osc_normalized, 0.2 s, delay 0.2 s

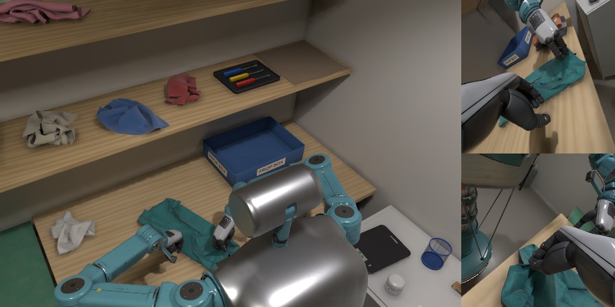R 369 -45 63, -7 0 -100, -22 98 1, 0, tips 13 42 124, 21 48 125, 3 50 125. L 418 130 92, 0 0 -100, -54 84 0, 25, tips 15 -27 124, 21 -67 125, 4 -67 126. Base. Camera -402 471 1311, 63 -43 -65, -53 -85 4

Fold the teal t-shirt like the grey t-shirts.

[0.003, 0.012, 0.064, -0.001, 0.030, -0.009, 1.00, 0.000, 0.000, 0.000, 0.000, 0.000, 0.000, 0.000, 0.000, 0.000, 0.000, 0.000, 0.000, 0.000, 0.000, 0.000, 0.49, 0.000, 0.000, 0.000, 0.000, 0.000, 0.000, 0.000, 0.000, 0.000, 0.000, 0.000, 0.000]
